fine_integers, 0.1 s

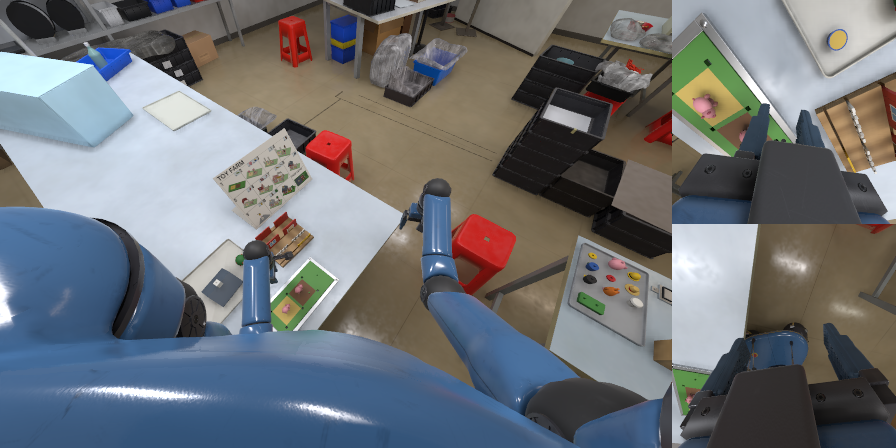R 606 -185 198, 0 0 -100, 0 -100 0, 94. L 329 323 86, 0 0 -100, 93 37 0, 36. Base. Camera 98 16 951, 51 12 -85, 23 -97 0
60610,-18470,19757,-31414,0,6,9400,32941,32348,8619,17638,25980,-56,3580,0,0,0

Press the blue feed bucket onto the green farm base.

60583,-18477,19758,-31417,1,4,9400,33606,36580,7025,21646,22758,-55,3580,-3,0,1
